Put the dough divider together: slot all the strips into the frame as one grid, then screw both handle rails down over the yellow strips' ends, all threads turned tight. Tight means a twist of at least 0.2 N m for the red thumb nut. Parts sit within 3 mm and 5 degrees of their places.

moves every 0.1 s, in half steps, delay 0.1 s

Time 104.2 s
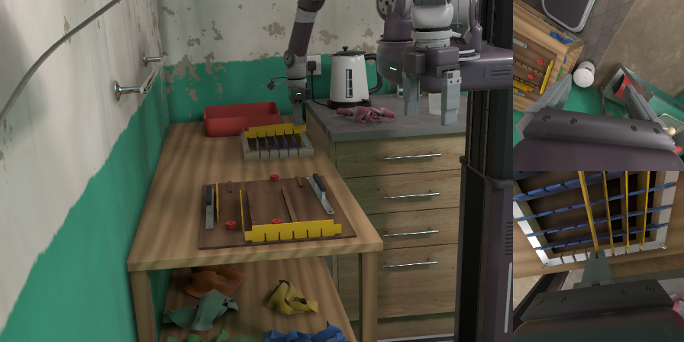C517 R531623766501600500493500600002e551506739 L576566519500600500541500409094e592452556

hold
R500506500
R499516498
R499526498
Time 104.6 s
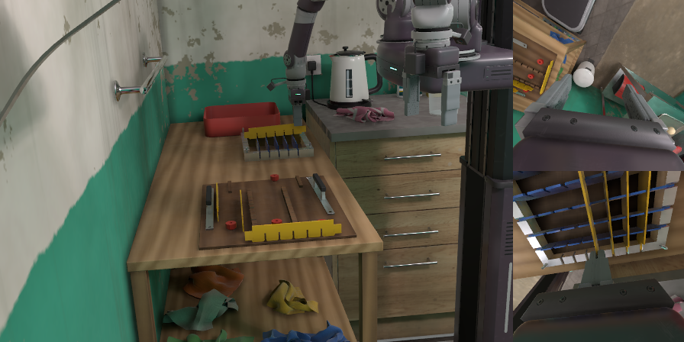C517 R530624766501600500493500600002e551506739 L576566519500600500541500409094e592452556

R502530499
R502532499501498502500
R502530499
R504526499
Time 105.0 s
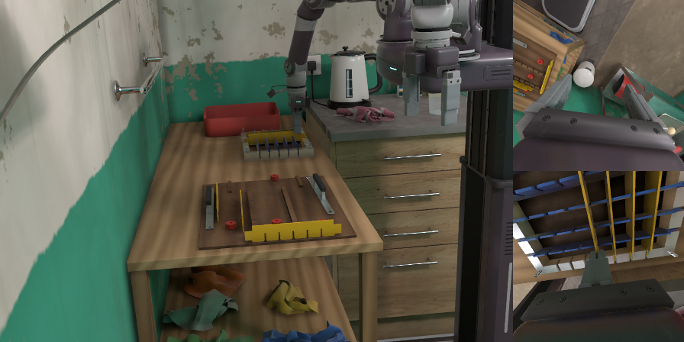C517 R530631766500600500493500600002e550512739 L576566519500600500541500409094e592452556

R504520499
hold
R504502499
hold
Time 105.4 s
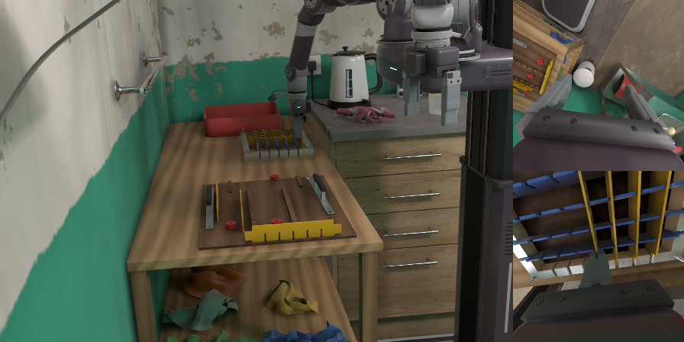C517 R530635766499600500493500600002e550516740 L576566519500600500541500409094e592452556

hold
R502500499499500498510
R502500499499500498508
hold
hold
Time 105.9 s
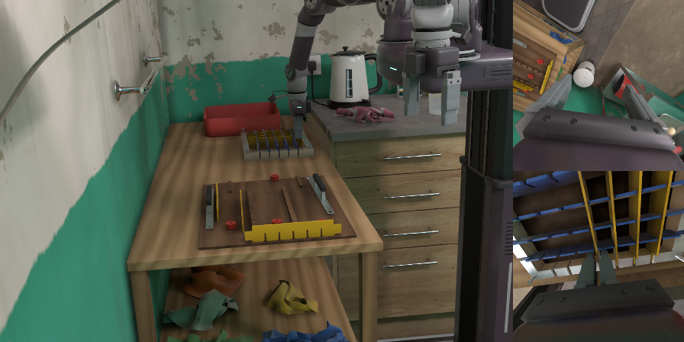C517 R530635766500600499493501600010e550517740 L576566519500600500541500409094e592452556

R501490497
R502478499
R500460494500498500500
R497442480499496498500
